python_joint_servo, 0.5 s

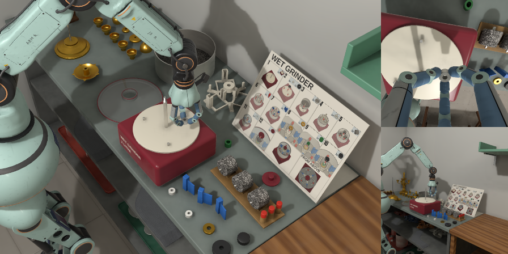R joints 30 35 100 3 41 79, 440 -257 179, -1 0 -100, -36 -93 1, 16, tips 0 -15 146, 14 8 146, -14 8 146. Torso joints 312. Base. Camera -229 -1202 1365, 41 55 -73, 81 -59 0
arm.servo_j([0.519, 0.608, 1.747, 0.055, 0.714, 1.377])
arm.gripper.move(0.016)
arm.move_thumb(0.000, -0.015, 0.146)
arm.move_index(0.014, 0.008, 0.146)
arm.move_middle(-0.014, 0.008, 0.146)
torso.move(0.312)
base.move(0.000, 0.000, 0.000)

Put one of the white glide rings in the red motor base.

arm.servo_j([0.390, 0.642, 1.678, 0.049, 0.743, 1.489])
arm.gripper.move(0.001)
arm.move_thumb(0.000, -0.003, 0.140)
arm.move_index(-0.002, 0.000, 0.137)
arm.move_middle(0.001, -0.001, 0.137)
